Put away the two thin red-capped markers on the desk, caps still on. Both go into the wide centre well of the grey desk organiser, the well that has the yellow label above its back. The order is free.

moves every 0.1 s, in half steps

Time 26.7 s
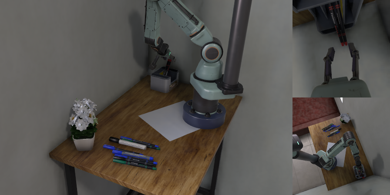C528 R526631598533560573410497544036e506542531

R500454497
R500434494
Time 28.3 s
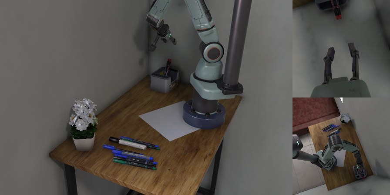C528 R525609594533560573410497544036e527527524

hold
hold
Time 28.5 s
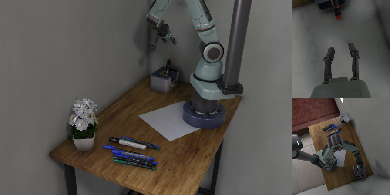C528 R525609594533560573410497544036e527527524

done
